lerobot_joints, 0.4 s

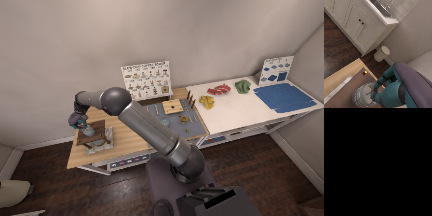R joints -41 59 0 58 -137 -50 96, 489 518 273, 0 1 -100, -18 98 1, 1, tips 16 36 125, 16 59 126, 7 44 67, -10 41 59, -21 41 53. Torso joints 822. Base. Camera 13 133 919, 57 -19 -80, -32 -95 0
{"j1.pos": -41.2, "j2.pos": 59.0, "j3.pos": 0.0, "j4.pos": 57.5, "j5.pos": -137.1, "j6.pos": -50.4, "j7.pos": 96.0, "grip.pos": 1, "thumb_x.pos": 16.0, "thumb_y.pos": 35.6, "thumb_z.pos": 125.1, "index_x.pos": 15.9, "index_y.pos": 59.0, "index_z.pos": 126.1, "middle_x.pos": 6.5, "middle_y.pos": 43.9, "middle_z.pos": 66.7, "ring_x.pos": -9.8, "ring_y.pos": 41.0, "ring_z.pos": 59.3, "little_x.pos": -21.4, "little_y.pos": 40.7, "little_z.pos": 53.5, "t1.pos": 821.6, "forward.pos": 0.0, "left.pos": 0.0, "turn_left.pos": 0.0}

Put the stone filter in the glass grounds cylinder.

{"j1.pos": -41.0, "j2.pos": 61.0, "j3.pos": 0.4, "j4.pos": 58.0, "j5.pos": -136.0, "j6.pos": -48.4, "j7.pos": 93.9, "grip.pos": 0, "thumb_x.pos": 16.0, "thumb_y.pos": 41.6, "thumb_z.pos": 123.1, "index_x.pos": 15.9, "index_y.pos": 53.0, "index_z.pos": 124.1, "middle_x.pos": 6.4, "middle_y.pos": 43.8, "middle_z.pos": 66.5, "ring_x.pos": -9.9, "ring_y.pos": 41.2, "ring_z.pos": 59.1, "little_x.pos": -21.0, "little_y.pos": 40.7, "little_z.pos": 53.3, "t1.pos": 821.6, "forward.pos": -0.1, "left.pos": 0.2, "turn_left.pos": 0.0}
